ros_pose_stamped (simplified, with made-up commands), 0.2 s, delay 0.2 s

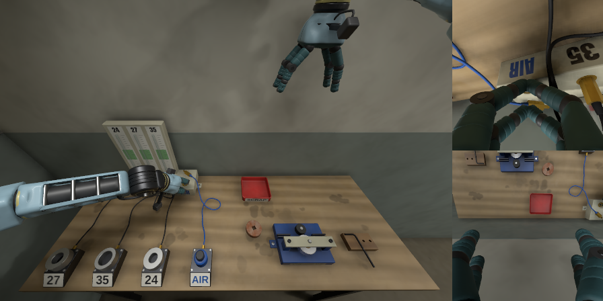R 532 -204 457, 0 0 -100, 0 100 0, 112, tips 19 -66 131, 19 66 131, -19 66 131, -19 -66 131. L 513 177 74, 54 -19 -82, 35 94 2, 0, tips 19 4 130, 19 -6 131, -19 -4 130, -19 5 130. Base. Camera 139 0 580, 75 -1 -66, -1 -100 0
right_pose: {position: {x: 0.5324, y: -0.2036, z: 0.4569}, orientation: {x: 0.001, y: -1.000, z: 0.001, w: 0.001}}
right_gripper: {position: 0.1117}
right_thumb: {thumb_x: 0.0186, thumb_y: -0.0658, thumb_z: 0.1312}
right_index: {index_x: 0.0186, index_y: 0.0657, index_z: 0.1312}
right_middle: {middle_x: -0.0186, middle_y: 0.0657, middle_z: 0.1312}
right_ring: {ring_x: -0.0186, ring_y: -0.0657, ring_z: 0.1312}
left_pose: {position: {x: 0.5130, y: 0.1766, z: 0.0740}, orientation: {x: 0.173, y: 0.938, z: -0.046, w: 0.298}}
left_gripper: {position: 0.0000}
left_thumb: {thumb_x: 0.0188, thumb_y: 0.0037, thumb_z: 0.1300}
left_index: {index_x: 0.0186, index_y: -0.0056, index_z: 0.1307}
left_middle: {middle_x: -0.0186, middle_y: -0.0038, middle_z: 0.1296}
left_ring: {ring_x: -0.0186, ring_y: 0.0055, ring_z: 0.1296}
base: {forward: 0.0000, left: 0.0000, turn_left: 0.000}

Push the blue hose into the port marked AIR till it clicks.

right_pose: {position: {x: 0.5316, y: -0.2037, z: 0.4573}, orientation: {x: 0.000, y: -1.000, z: 0.000, w: 0.001}}
left_pose: {position: {x: 0.5117, y: 0.1770, z: 0.0676}, orientation: {x: 0.173, y: 0.938, z: -0.046, w: 0.298}}
left_thumb: {thumb_x: 0.0187, thumb_y: -0.0190, thumb_z: 0.1152}
left_index: {index_x: 0.0186, index_y: 0.0294, index_z: 0.1038}
left_middle: {middle_x: -0.0186, middle_y: 0.0277, middle_z: 0.1054}
left_ring: {ring_x: -0.0186, ring_y: -0.0261, ring_z: 0.1063}
